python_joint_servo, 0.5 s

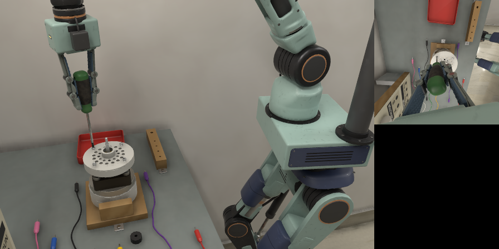R joints -15 29 -10 77 6 74 64, 573 84 297, 0 1 -100, -86 -50 -1, 26. Torso joints 386. Base. Camera 385 810 642, -6 -86 -51, -100 7 0
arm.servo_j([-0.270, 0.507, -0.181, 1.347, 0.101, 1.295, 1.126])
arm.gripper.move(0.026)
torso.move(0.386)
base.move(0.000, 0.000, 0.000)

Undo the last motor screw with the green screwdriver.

arm.servo_j([-0.400, 0.518, -0.372, 1.365, 0.193, 1.291, 2.048])
arm.gripper.move(0.000)
